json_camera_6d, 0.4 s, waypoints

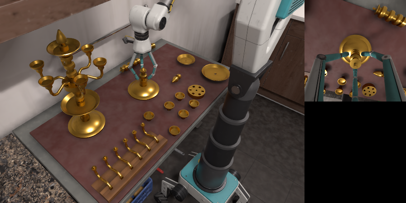R -45 -125 1100, 0 71 70, 81 -41 42, 47, tips 0 -30 199, 25 14 199, -26 15 199. Base. Camera 791, 1 -71 -70
{"arm": {"position": [-0.045, -0.125, 1.100], "rotation": [-0.589, -0.569, 0.574, 0.808, -0.413, 0.419], "gripper": 0.047, "thumb": [0.000, -0.030, 0.199], "index": [0.025, 0.014, 0.199], "middle": [-0.026, 0.015, 0.199]}, "base": [0.000, 0.000, 0.000]}

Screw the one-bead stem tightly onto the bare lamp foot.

{"arm": {"position": [-0.044, -0.126, 1.100], "rotation": [-0.587, -0.569, 0.575, 0.809, -0.412, 0.418], "gripper": 0.033, "thumb": [0.000, -0.021, 0.199], "index": [0.019, 0.011, 0.199], "middle": [-0.018, 0.011, 0.199]}, "base": [0.000, 0.000, 0.000]}
